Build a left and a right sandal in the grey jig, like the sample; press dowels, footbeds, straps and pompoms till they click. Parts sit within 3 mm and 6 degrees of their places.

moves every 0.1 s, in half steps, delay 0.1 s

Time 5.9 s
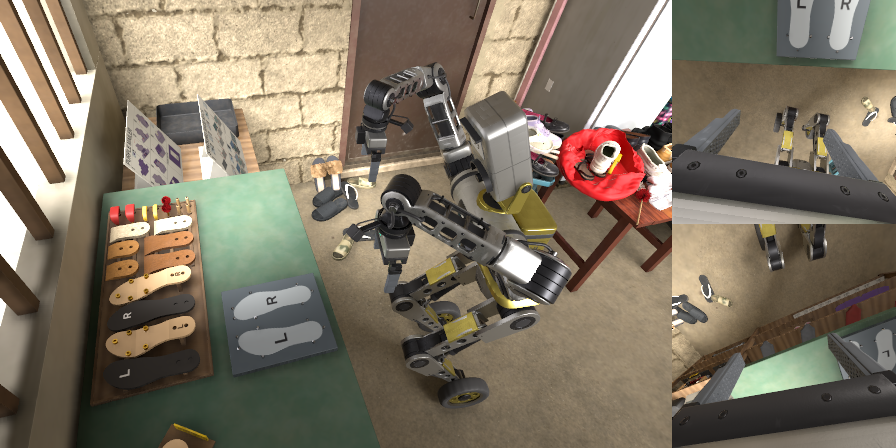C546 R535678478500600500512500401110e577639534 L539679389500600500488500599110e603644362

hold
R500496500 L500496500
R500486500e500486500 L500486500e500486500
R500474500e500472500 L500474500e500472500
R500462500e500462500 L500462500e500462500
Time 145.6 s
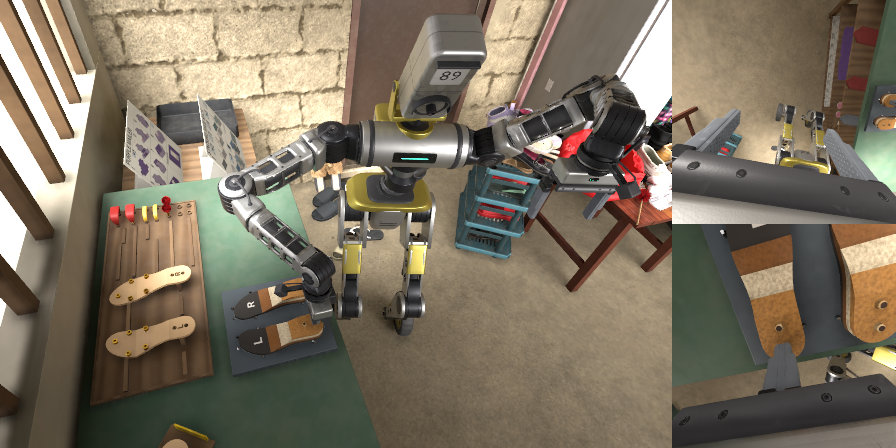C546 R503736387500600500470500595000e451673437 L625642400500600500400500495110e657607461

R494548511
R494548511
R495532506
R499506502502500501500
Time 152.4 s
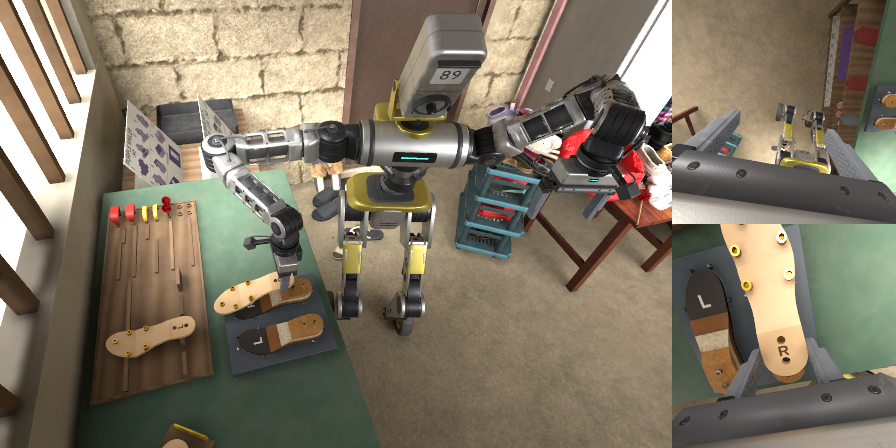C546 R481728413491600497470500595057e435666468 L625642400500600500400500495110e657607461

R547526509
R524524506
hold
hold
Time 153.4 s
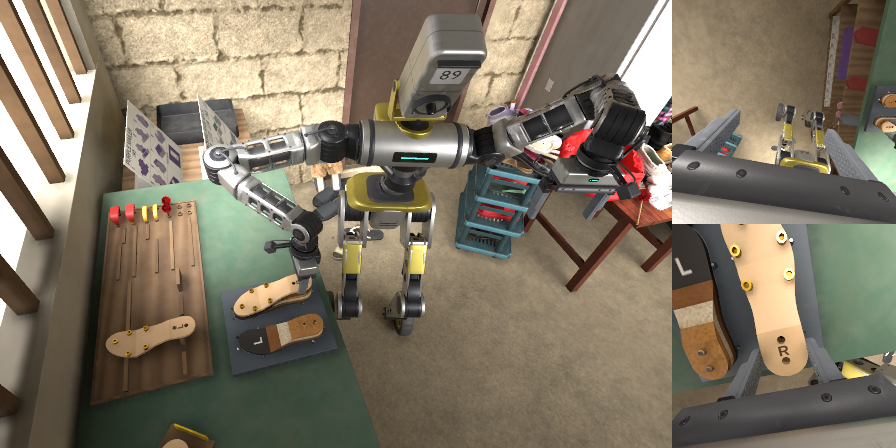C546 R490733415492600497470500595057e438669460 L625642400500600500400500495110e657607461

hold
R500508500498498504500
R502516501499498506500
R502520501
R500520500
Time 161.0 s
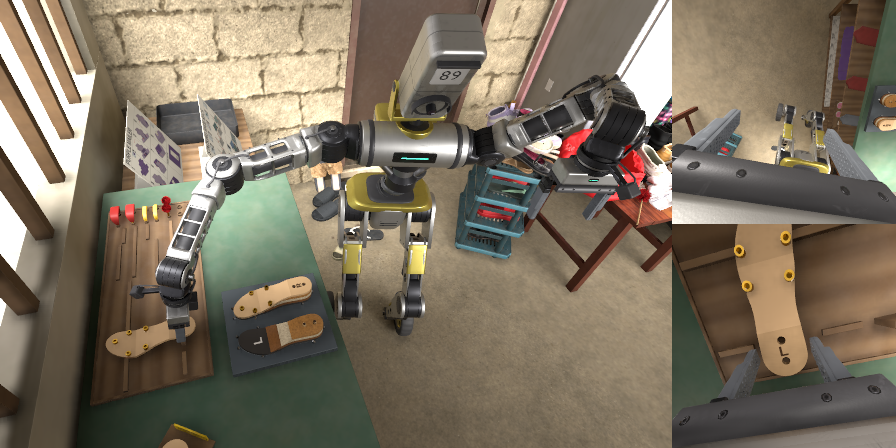C546 R418739381487599496470500595067e441671453 L625642400500600500400500495110e657607461

hold
hold
R500500500500502500479
hold
hold
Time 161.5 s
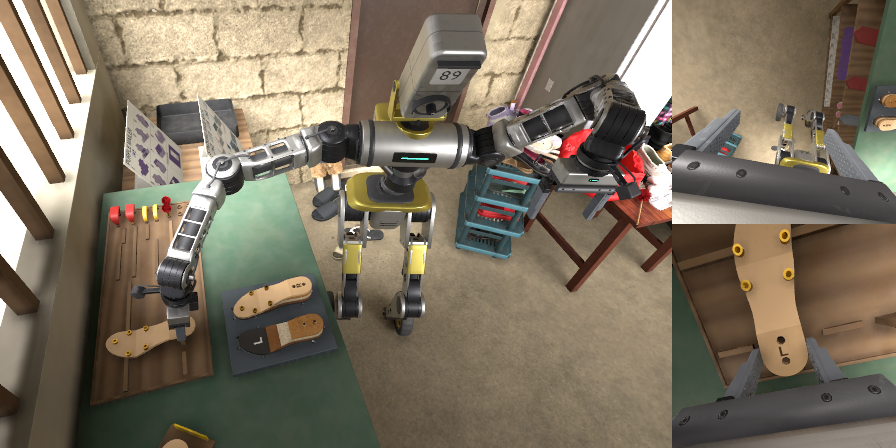C546 R418739382487599496471500596057e441671453 L625642400500600500400500495110e657607461

hold
R501492498
R503480499
R522472500
R552468504
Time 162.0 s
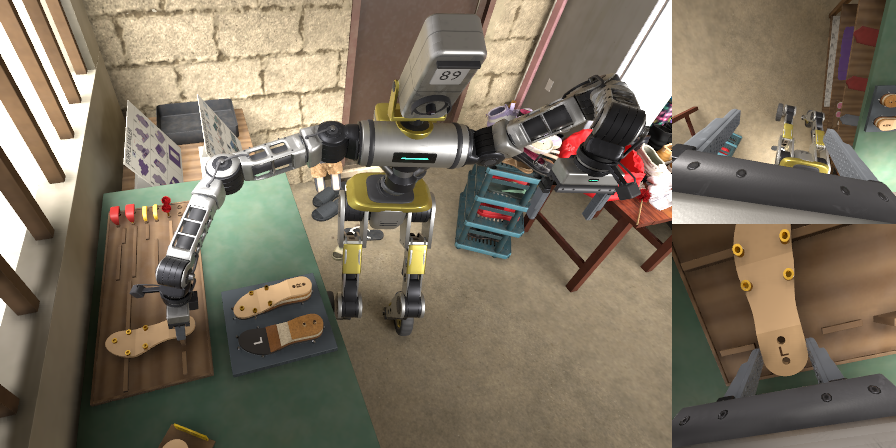C546 R418737381487599496471500596057e441671453 L625642400500600500400500495110e657607461

R576470506
R592480505500498500500
R601488505
R605492505
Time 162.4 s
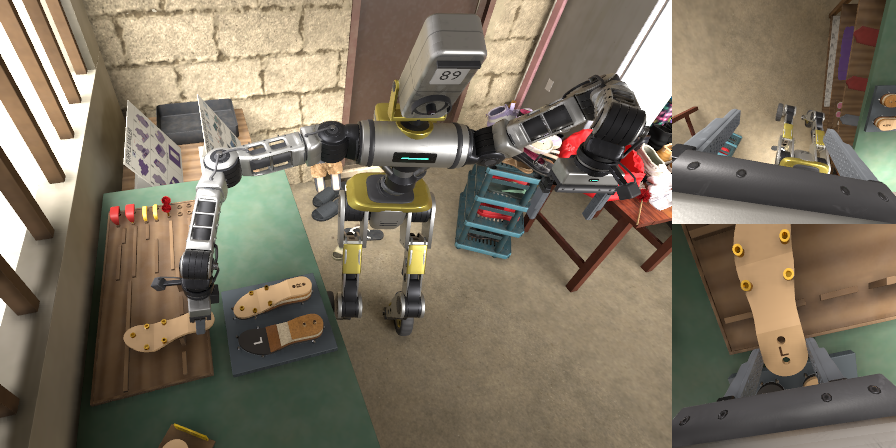C546 R434731382486599496470500595057e439669456 L625642400500600500400500495110e657607461

R605494505
R605496505
R603496506e512496472
R603496506
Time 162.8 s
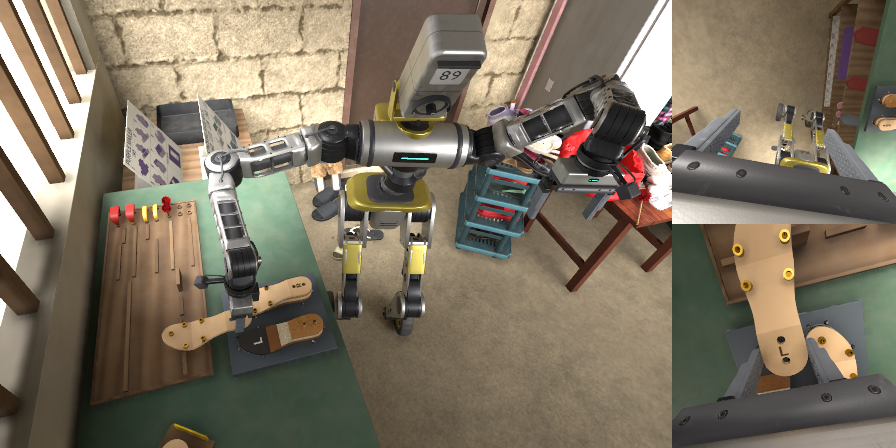C546 R457730384487599495470500595057e440669454 L625642400500600500400500495110e657607461

R604496504
R605496505
R603498506
R598504506
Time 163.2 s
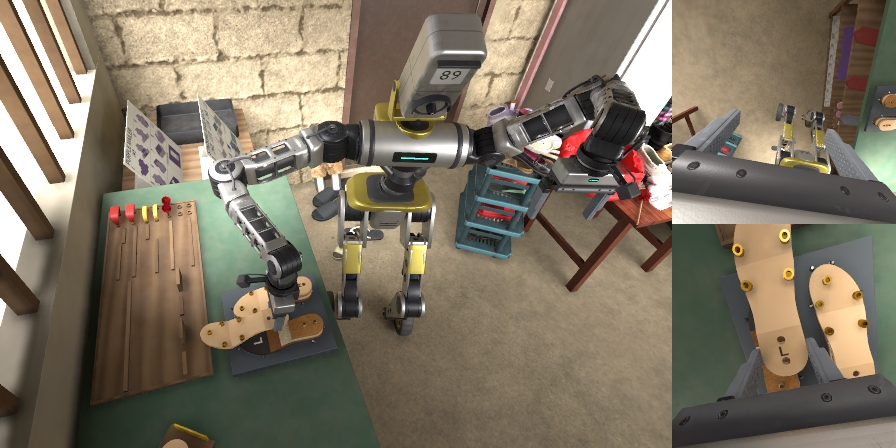C546 R480729385487599496470500595057e445670445 L625642400500600500400500495110e657607461

R583512505
R557520503
R529518501
R509508500
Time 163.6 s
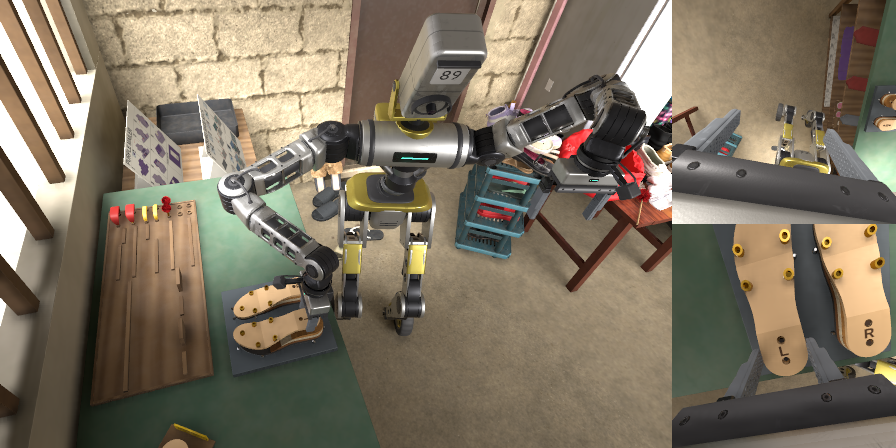C546 R498731386487599496470500595057e452673436 L625642400500600500400500495110e657607461

hold
R500500500
hold
R500504500
R502512501
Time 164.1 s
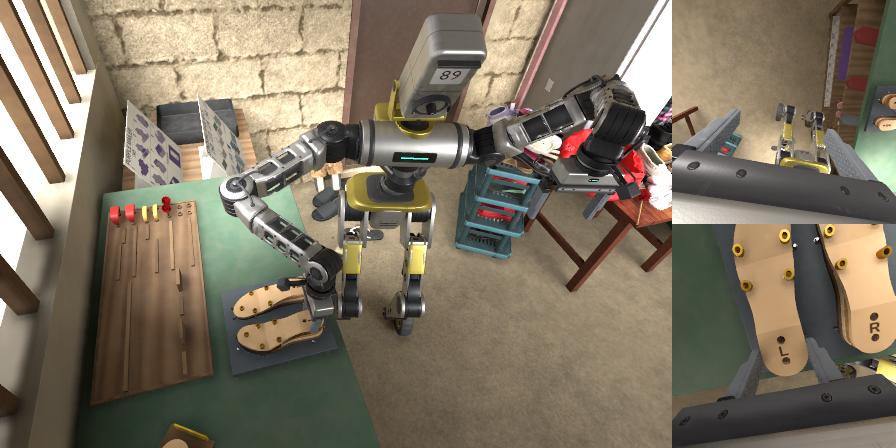C546 R500733386487599496470500595057e452673436 L625642400500600500400500495110e657607461

R502518501
R501518498
R501512498
R500506500
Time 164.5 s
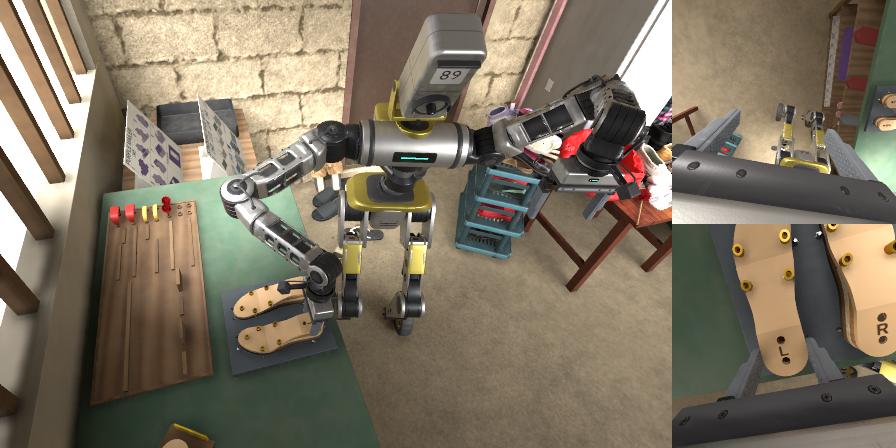C546 R500736386487599496470500595057e453674436 L625642400500600500400500495110e657607461

hold
hold
R500502500500500500510
hold
hold
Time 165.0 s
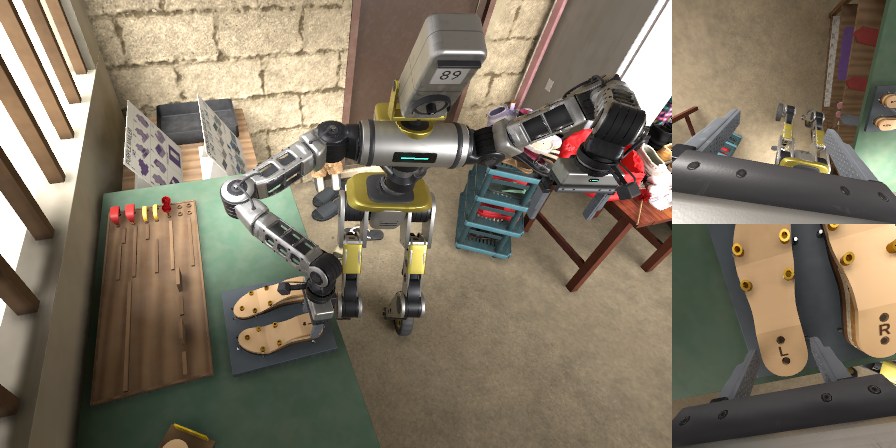C546 R500737386487599496470500595067e453675436 L625642400500600500400500495110e657607461

hold
R500492500
R500480500
R500478500
hold
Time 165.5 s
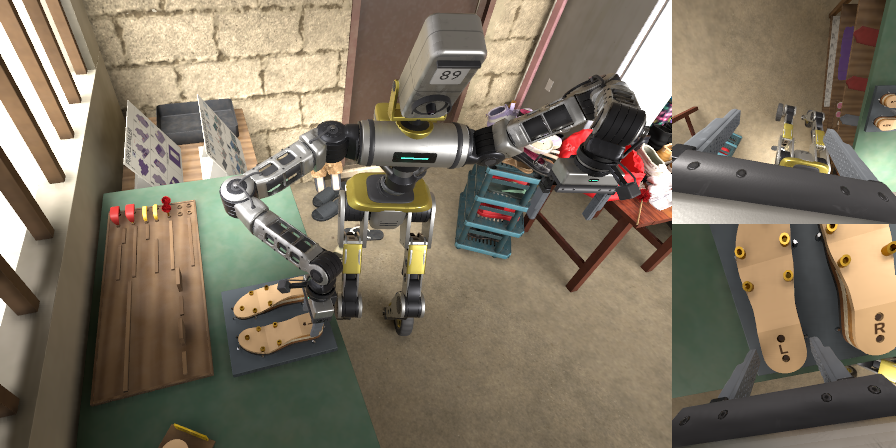C546 R500734386487599496470500595067e453674436 L625642400500600500400500495110e657607461

hold
hold
R484502496501500498460
R464502491502500496460
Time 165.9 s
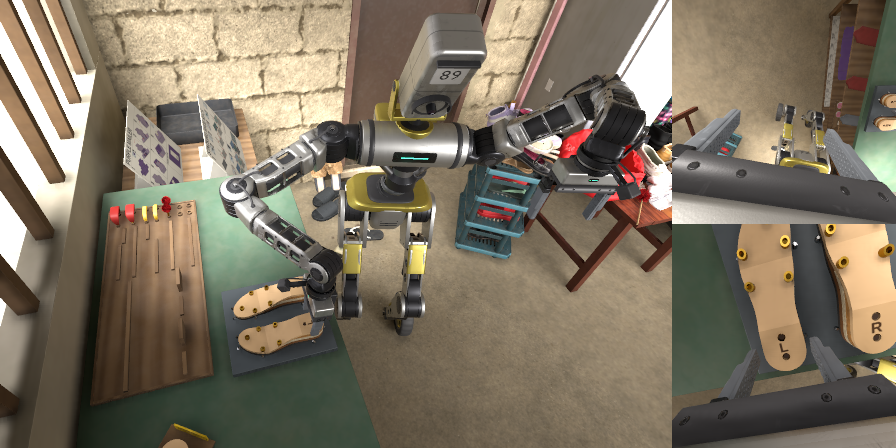C546 R499733386487599496470500595067e452674436 L625642400500600500400500495110e657607461

R447502484503500495460e478490525
R438504481502500492473e477486527
R443504484502502492500e481492524
R455506486e491500513
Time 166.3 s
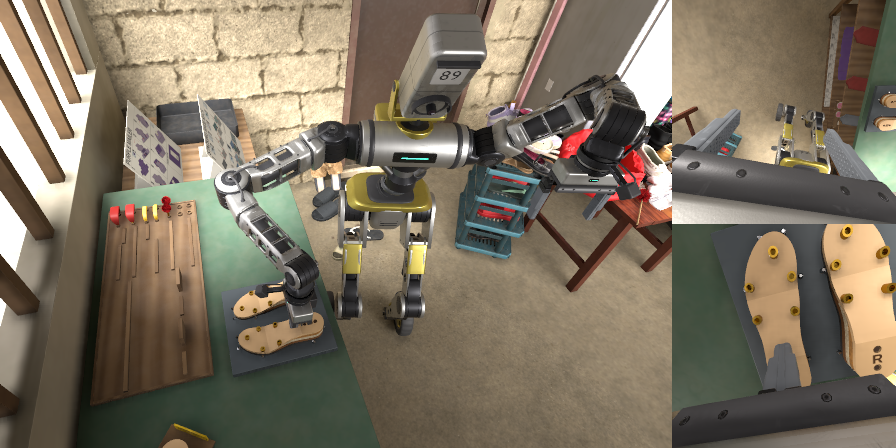C546 R487734383492600498470500595000e448672440 L625642400500600500400500495110e657607461

R465514489501500498500
R471520492
R482522495
R492520498
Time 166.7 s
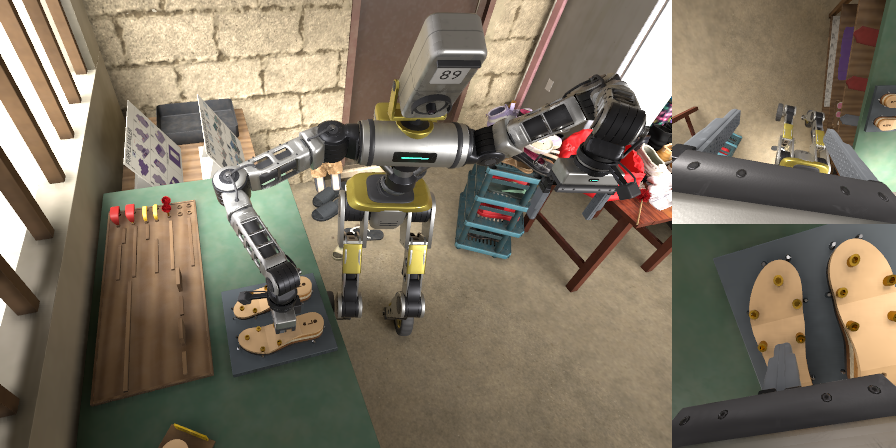C546 R480737381494600498471500596000e447672443 L625642400500600500400500495110e657607461

R497524501
R497528505502500501500
R496540507505500503500
R494548511508500502500
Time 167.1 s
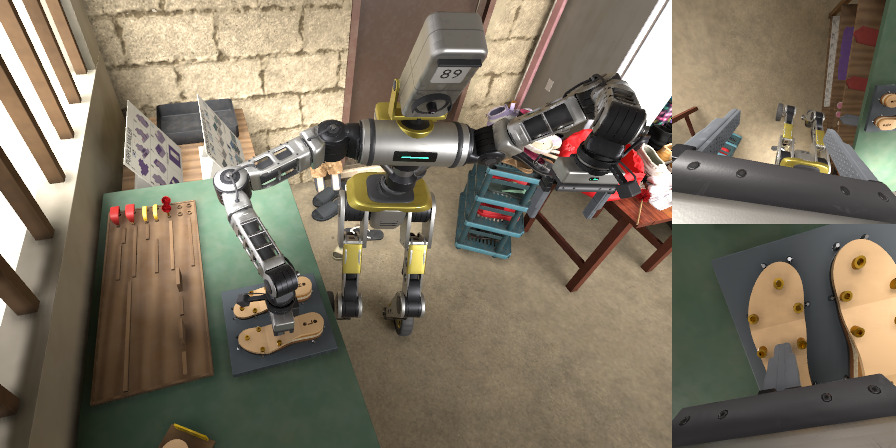C546 R480739380494600498470500596000e447673443 L625642400500600500400500495110e657607461

R495548509
R495544509
R497520505502500501500
R500498500499500502500
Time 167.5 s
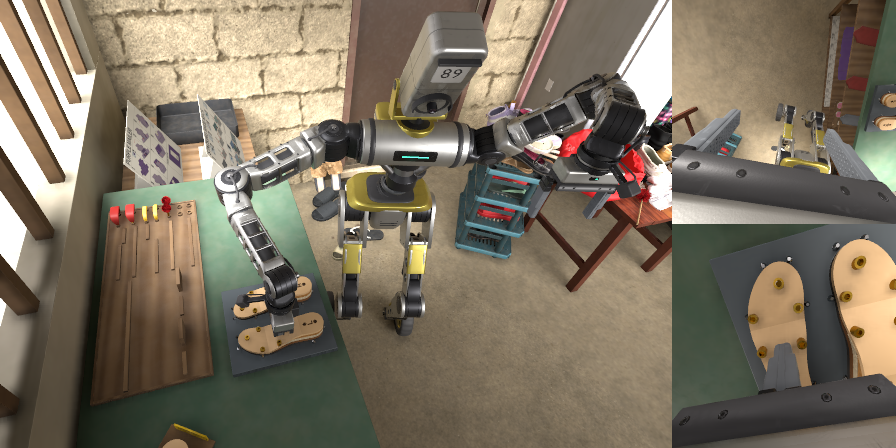C546 R479739380494600499470500595000e447674442 L626642400500600500400500495110e657607461

R500492500
hold
R502496501
hold
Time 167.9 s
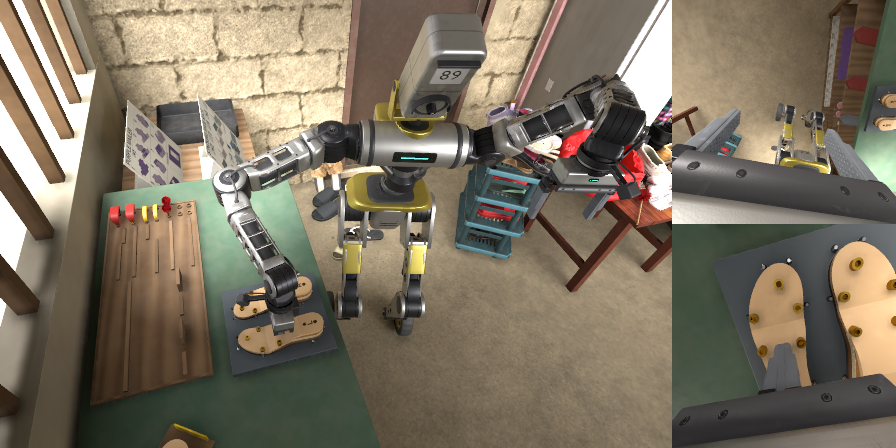C546 R479738381493600498470500595000e447673443 L625642400500600500400500495110e657607461

R500498500500500500540
R497486501500500500540
R490472506500500500540
R467468525499500502530
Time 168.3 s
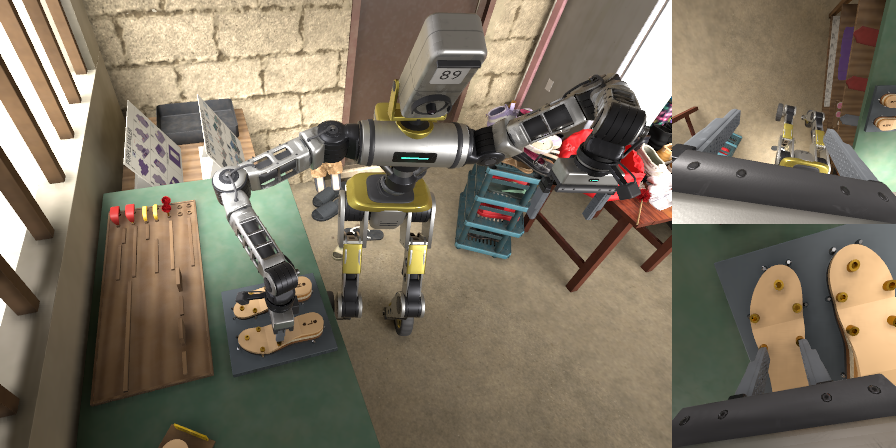C546 R479736381493600498470500595055e447673443 L625642400500600500400500495110e657607461

R441472544
R423480557499500502500
R418488563499500502500
R416494567501500503500
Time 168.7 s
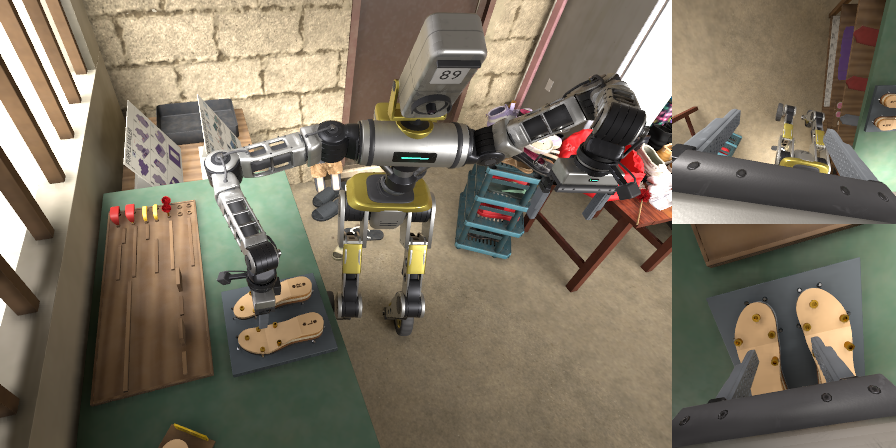C546 R465731391492600497470500596070e440669455 L625642400500600500400500495110e657607461

R418498568500500504500
R418500568
R418500568501500503500
R419500569500500504500
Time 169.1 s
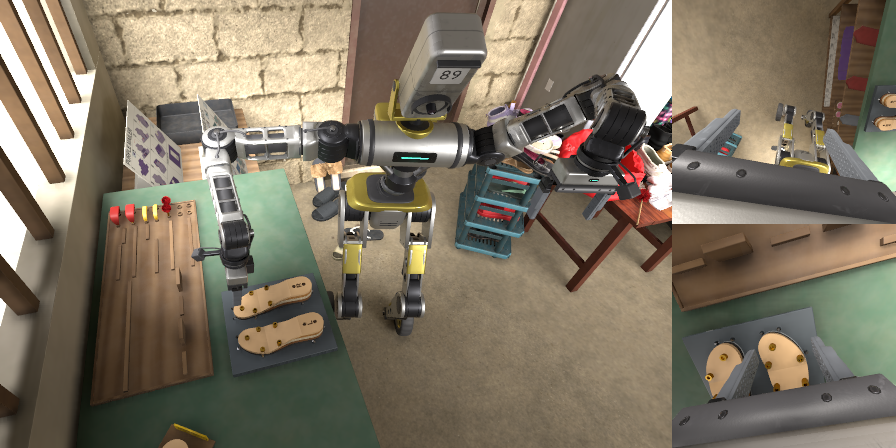C546 R446730406490599497470500595070e434665474 L625642400500600500400500495110e657607461

R420500571
R422498572499500502500e504484579
R422498572498500504500e509488574
R422498572
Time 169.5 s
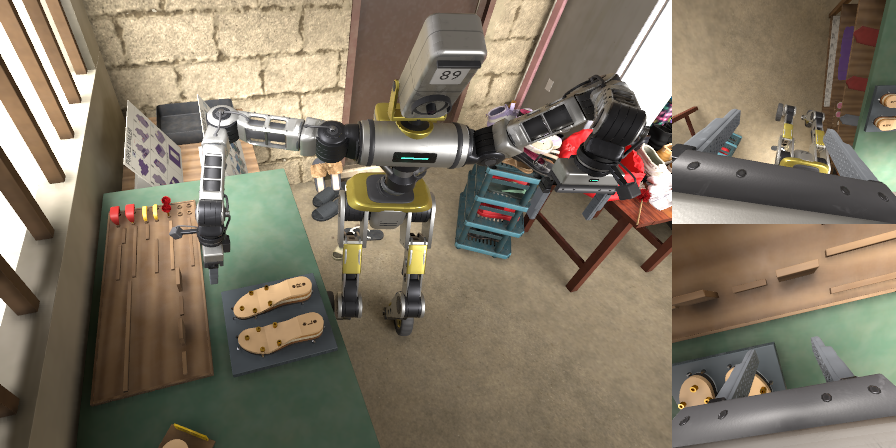C546 R429730422487599496470500595070e434660492 L625642400500600500400500495110e657607461

R424500573501500503500
R425500576500500504500
R425498576
R426498577499500502500e518496548
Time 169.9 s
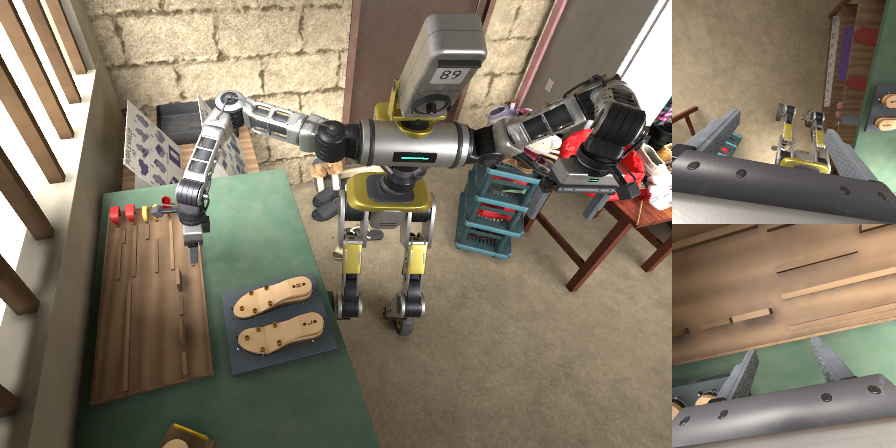C546 R411730438485599495470500595070e437657507 L625642400500600500400500495110e657607461

R426500577500500504500e519500546
R428500578e519498541
R430498579498500504500e517496533
R430498579e515500528
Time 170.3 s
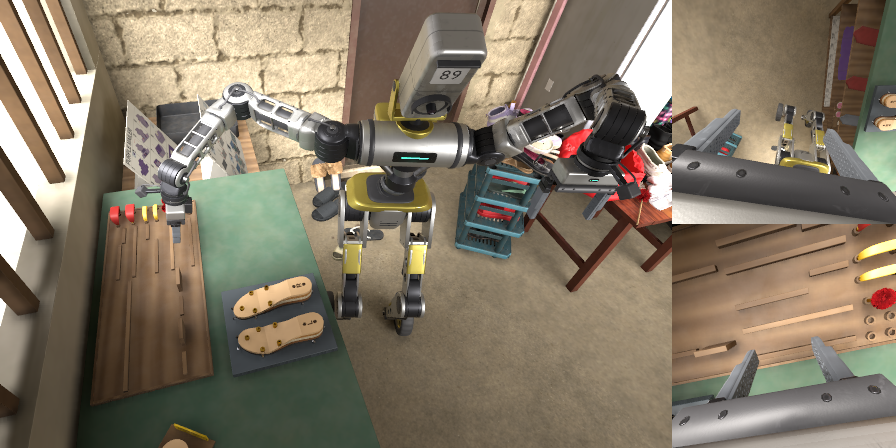C546 R395729455483598495470500595070e441656517 L625642400500600500400500495110e657607461

R431498581501500503500e511506522
R433500582500500504500e509510518
R433500582e505512512
R435504581500500504500e500514504
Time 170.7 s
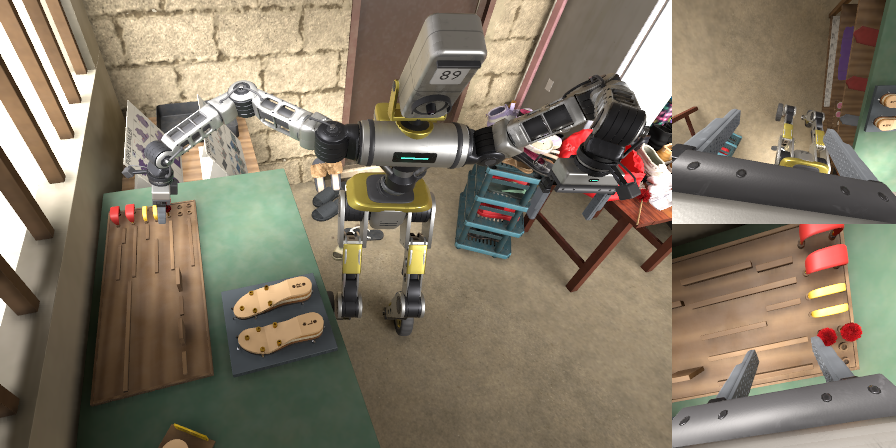C546 R380729473481598494470500595070e443657522 L625642400500600500400500495110e657607461

R441510575e501522503
R457518557e497522496
R474524534
R487516516501500503500
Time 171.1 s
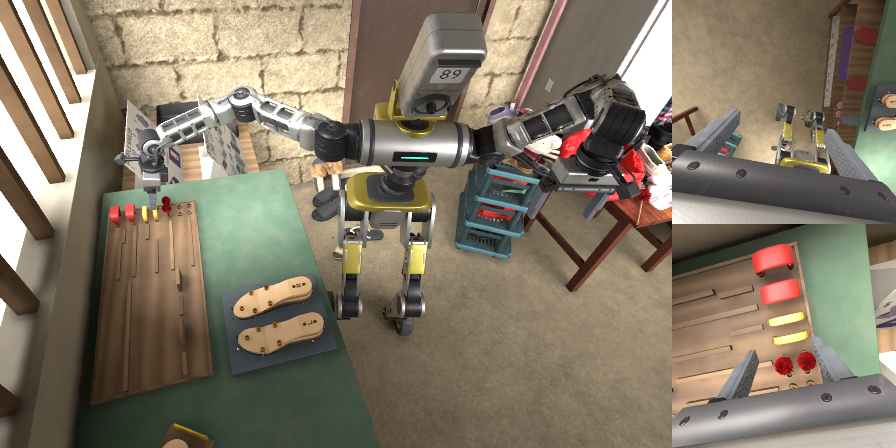C546 R368732488479598493470500595070e443661522 L625642400500600500400500495110e657606461

hold
hold
hold
R498518499
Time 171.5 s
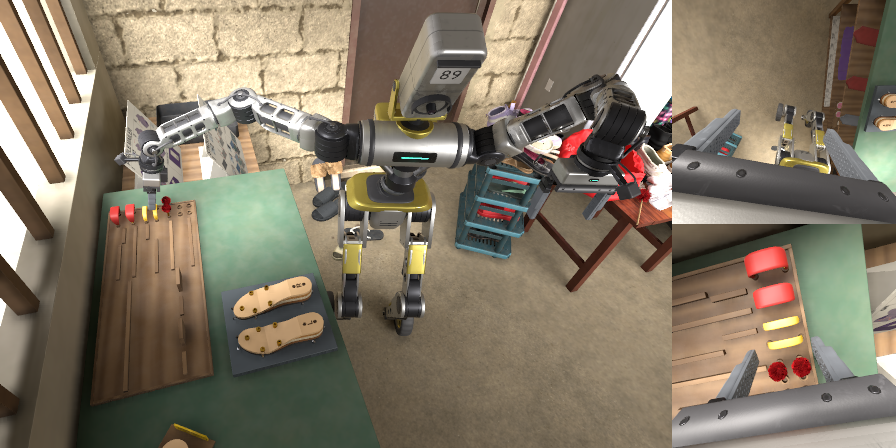C546 R367733489478597493470500595070e443662522 L625642400500600500400500495110e657607461

R498536499
R499544497
R501546498
R500540500
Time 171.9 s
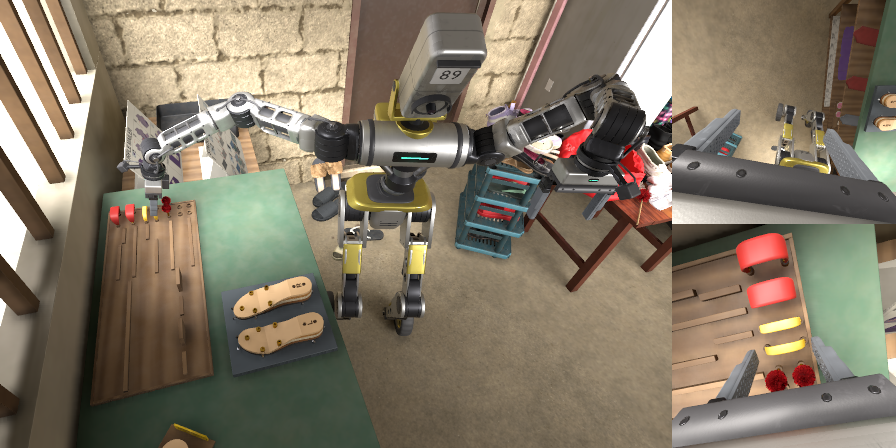C546 R367741489478597494470500595070e442665520 L625642400500600500400500495110e657607461

R500530500
R500516500
hold
hold
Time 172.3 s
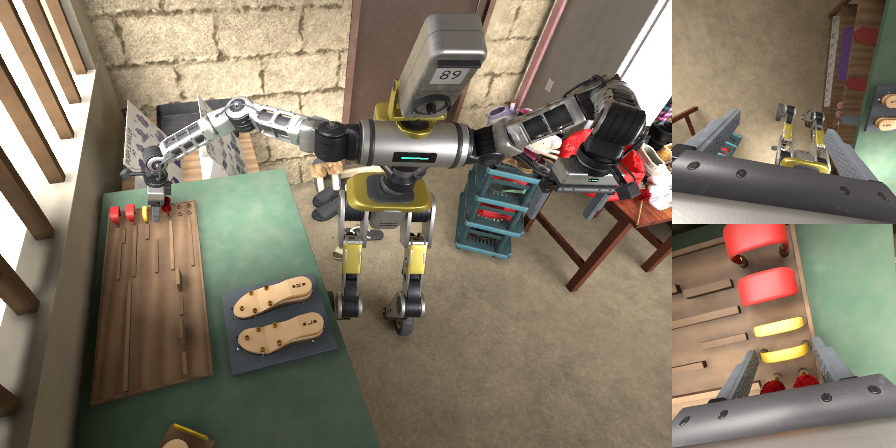C546 R367747489478597494470500595070e441668519 L625642400500600500400500495110e657607461

R500498500498500499478
hold
hold
hold
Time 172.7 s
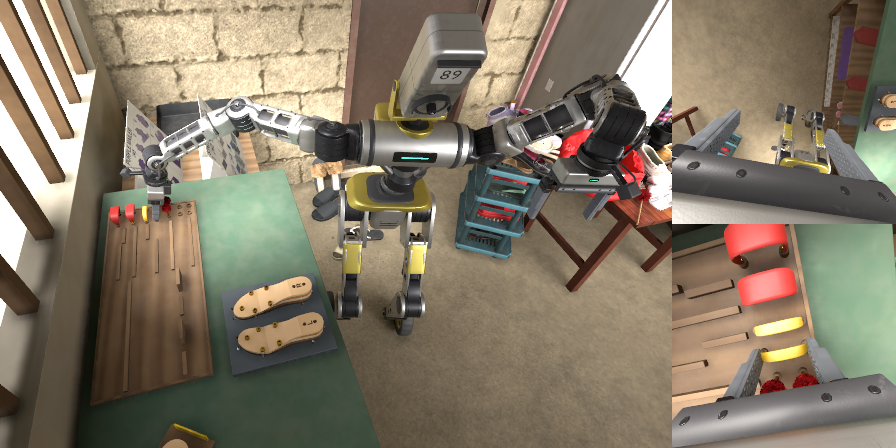C546 R367746489479597493470500595058e442668519 L625642400500600500400500495110e657607461

R500500500
R500488500
R502474496
R508464475e503486506
R517462450
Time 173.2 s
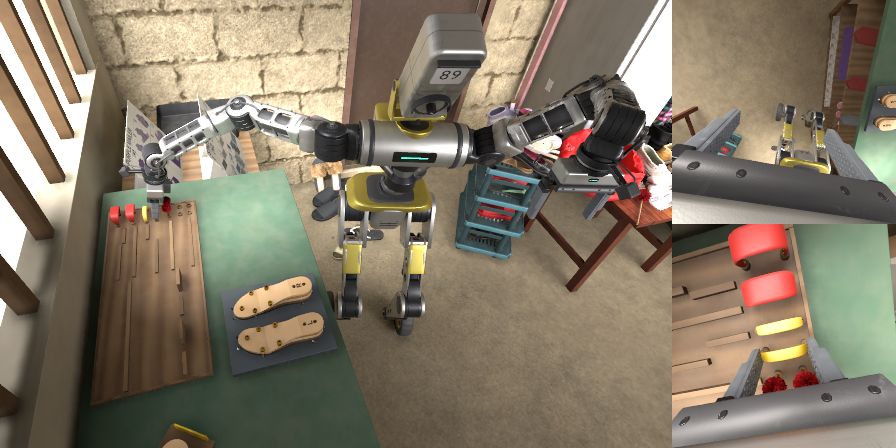C546 R367744489479597493470500595058e442666519 L625642400500600500400500495110e657607461

R527470426
R538480409
R544488401
R548492403e487494473
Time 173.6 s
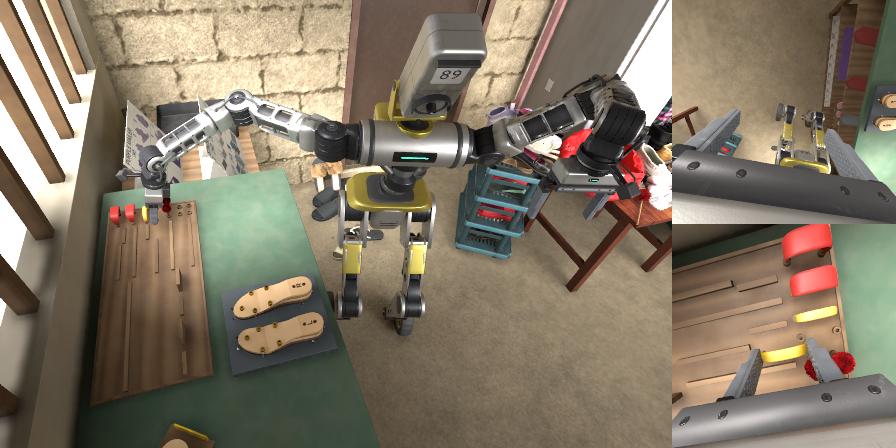C546 R373737473478597493470500595058e441661518 L625642400500600500400500495110e657607461

R553494406e489498474
R558494406500500500500e487498469
R562496411
R566496415
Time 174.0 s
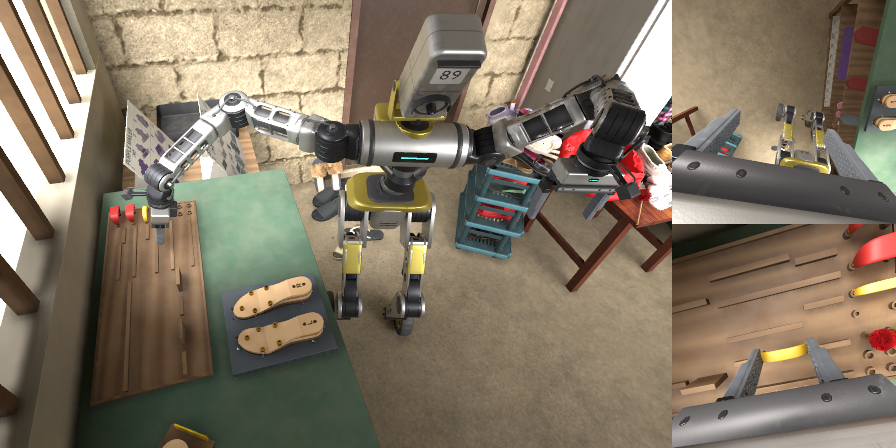C546 R385735452478597493470500595058e438660511 L625642400500600500400500495110e657607461

R571496420
R574496421500498500500
R579496426
R583496430e490512459
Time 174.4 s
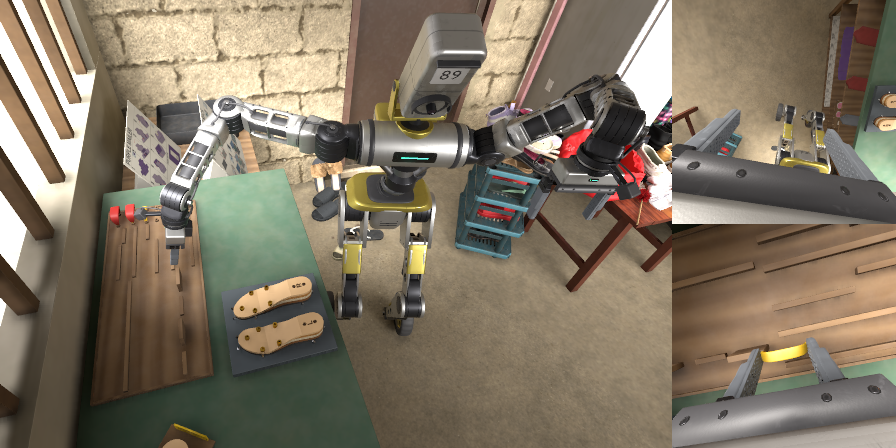C546 R401734434478597493469500595058e436660503 L625642400500600500400500495110e657607461

R588494435e492514460
R590494439
R594496445
R596498450
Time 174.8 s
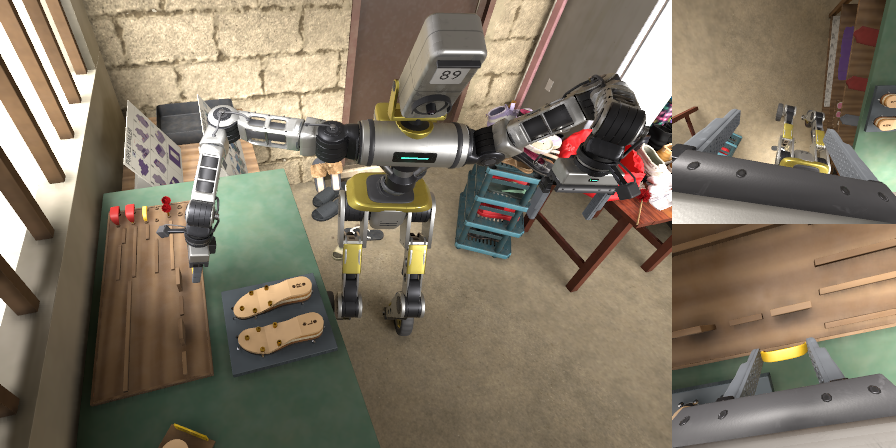C546 R421733419478597493469500595058e434662493 L625642400500600500400500495110e657607461

R598496454
R601496458
R600500464
R594508470
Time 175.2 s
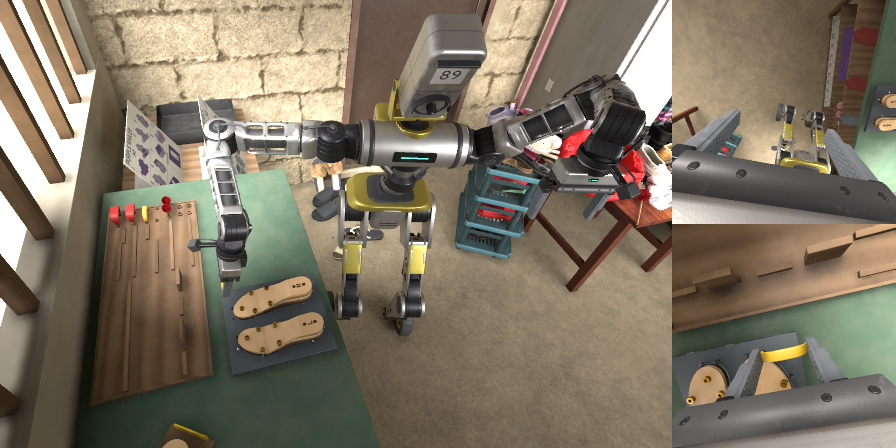C546 R443732409478597493469500595058e433664480 L625642400500600500400500495110e657607461

R572516479
R545522487
R521514495
hold
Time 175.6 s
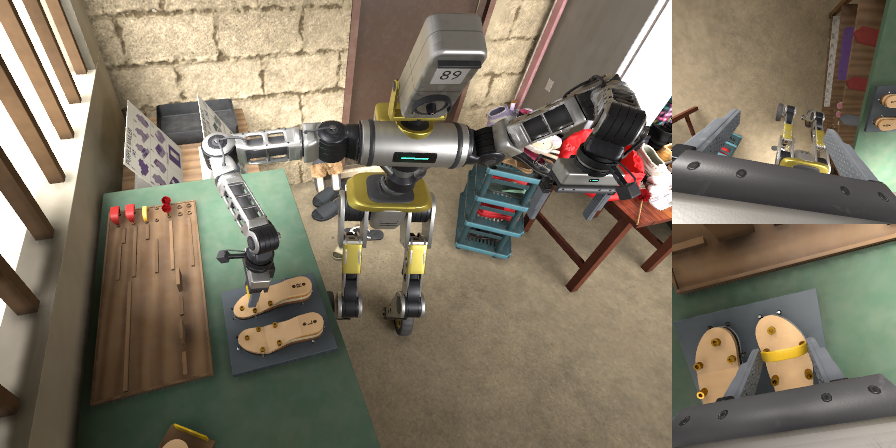C546 R459735404478597493469500595058e435667469 L625642400500600500400500495110e657607461

R500500500
hold
R500502500
R499508502
R499514502501500503500
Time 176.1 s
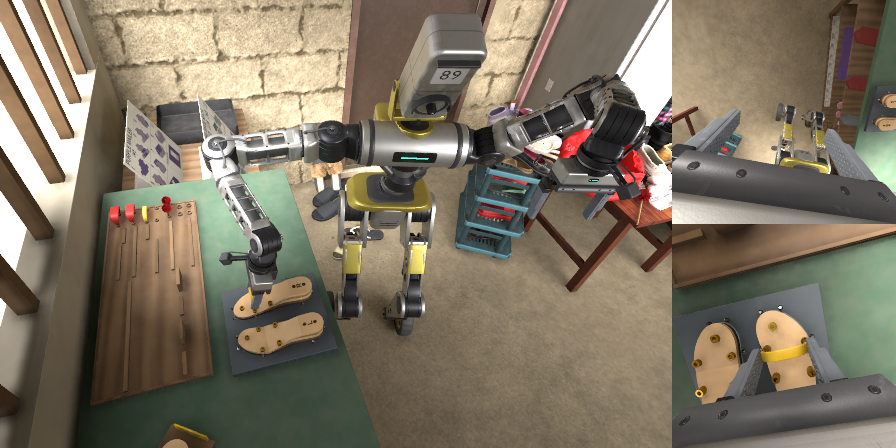C546 R460736404478597493469500595058e435667468 L625642400500600500400500495110e657607461

R500512500
R500504500
hold
hold
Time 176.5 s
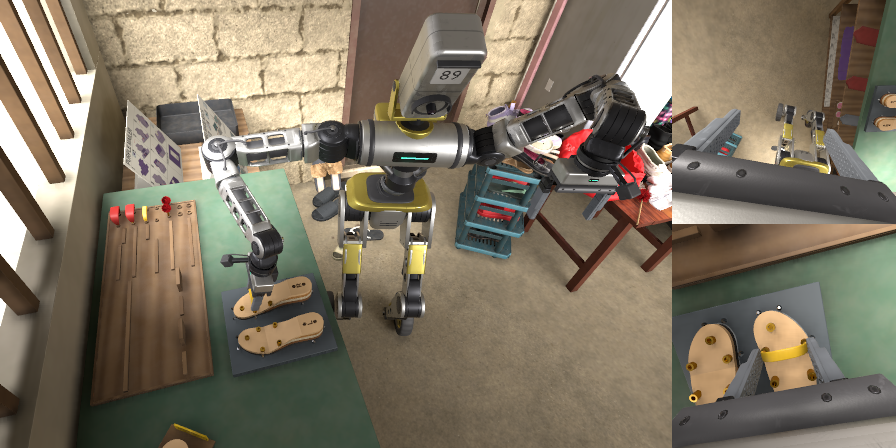C546 R460738404477597494469499595058e435668467 L625642400500600500400500495110e657607461

R500502500
R500504500
R500508500
R502512501
R501520503
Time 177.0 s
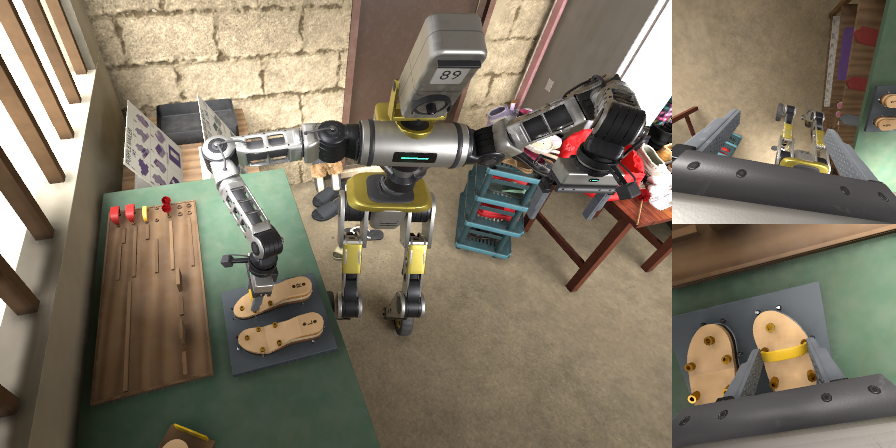C546 R460739404477597494469499595058e435668467 L625642400500600500400500495110e657607461

R498524504502500501500
R496534507504500500500
R495542509505500498500
R497542510
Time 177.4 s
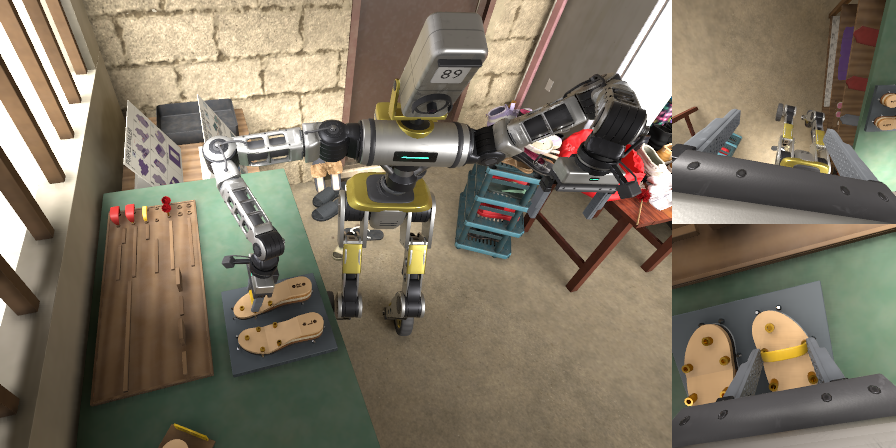C546 R460740404476597493469499595058e436668467 L626642400500600500400500495110e657607461

R498540508
R500524504504500497500
R502506501502500496500
R502502501
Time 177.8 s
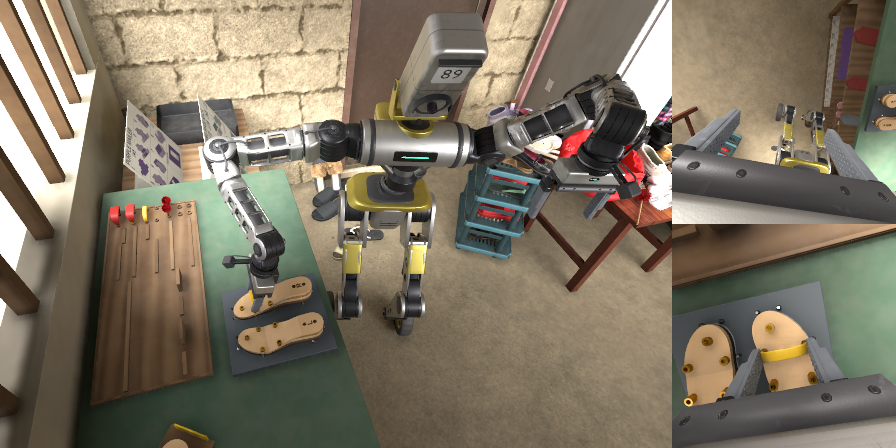C546 R460740404475597493469499595058e435668467 L626642400500600500400500495110e657607461

hold
hold
hold
R502502501500500500512
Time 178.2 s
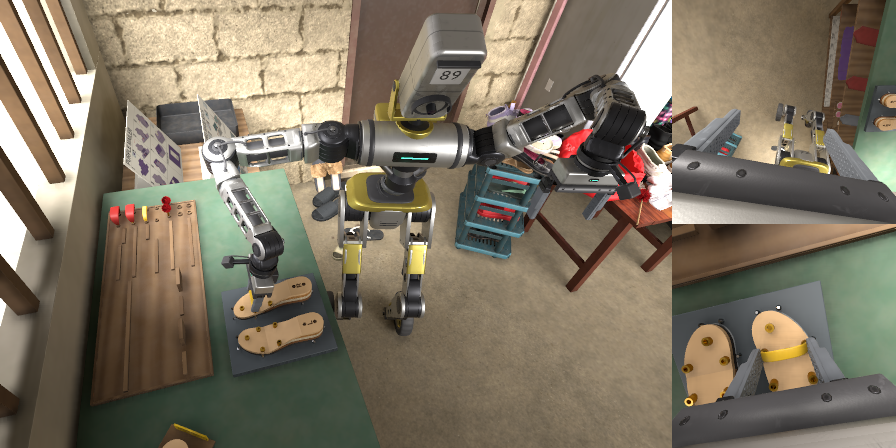C546 R460740404476597493469499595058e435668467 L625642400500600500400500495110e657607461

hold
hold
hold
R500498500
R498486499
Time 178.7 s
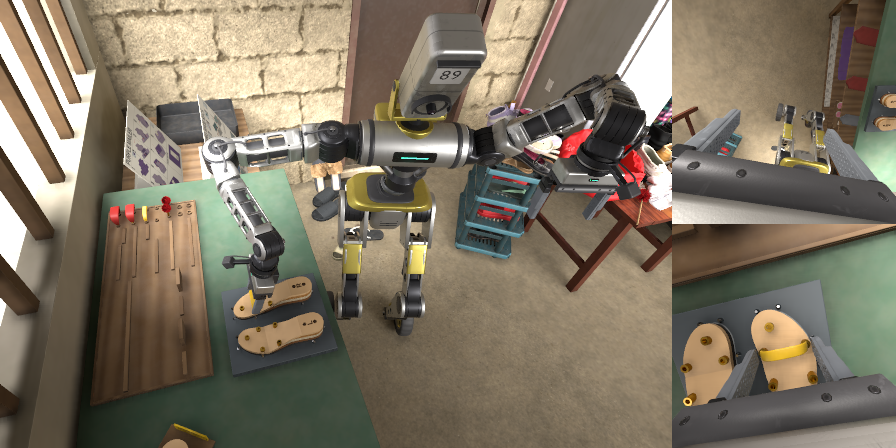C546 R460740405476597493469499595070e435668467 L625642400500600500400500495110e657607461

R498472499
R493458501
R482450504
R452458511
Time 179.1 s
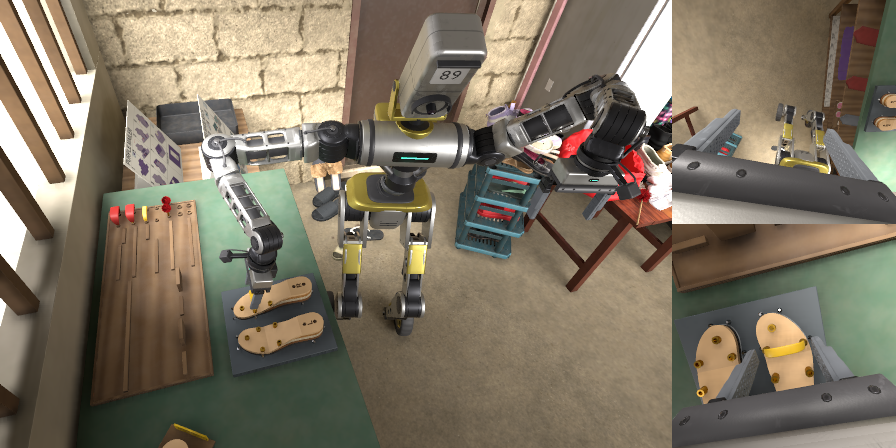C546 R459733405476597493469499595070e435667469 L625642400500600500400500495110e657607461

R422472520499500502500
R403484526
R398494531499500502500
R398498537498500504500e497494562
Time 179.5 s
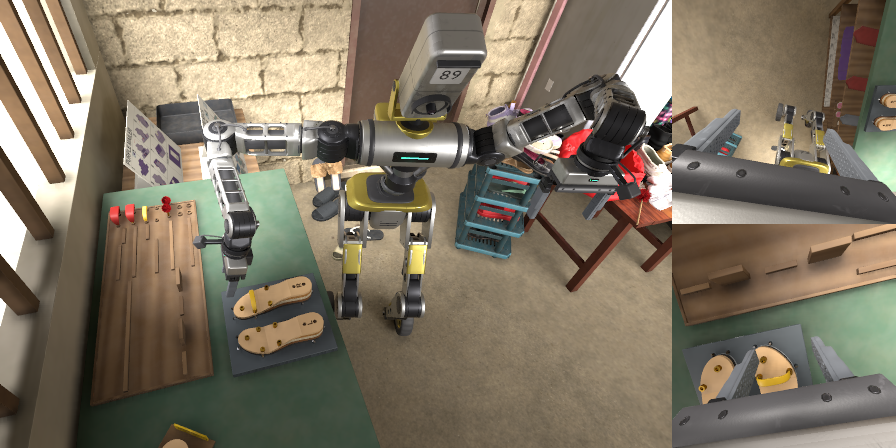C546 R441727409476597493469500595070e433664480 L625642400500600500400500495110e657607461

R400500541e499498558
R403502544500500504500e505494552
R403504549500500504500e506492550
R406504555498502504500e507494547
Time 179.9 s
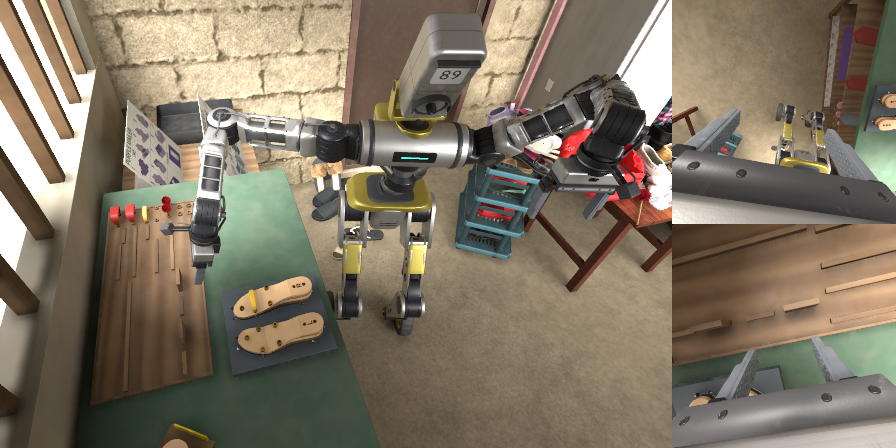C546 R418728418473596492469499595070e434662493 L625642400500600500400500495110e657607461

R410502557498502504500e509494548
R411502562498500504500e509498543
R415502564498500504500
R421504570500500504500
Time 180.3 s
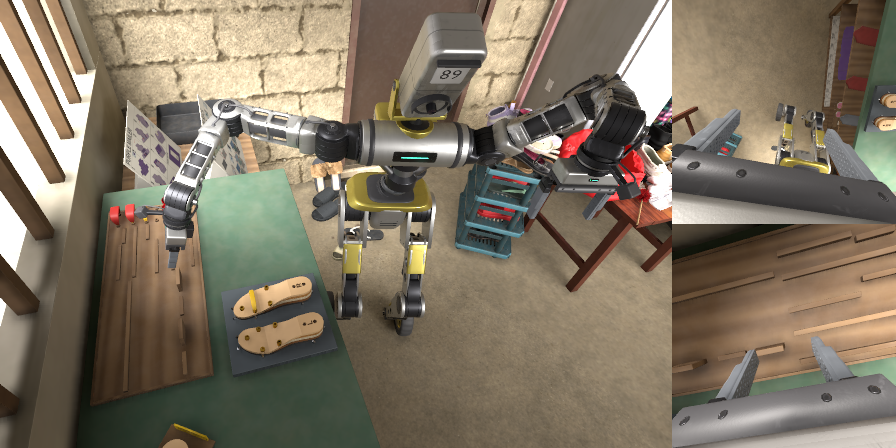C546 R398728432471595491470500595070e435661503 L625642400500600500400500495110e657606461

R423504575500500504500
R426502579498500504500
R431502581498500504500
R435502586e513506531
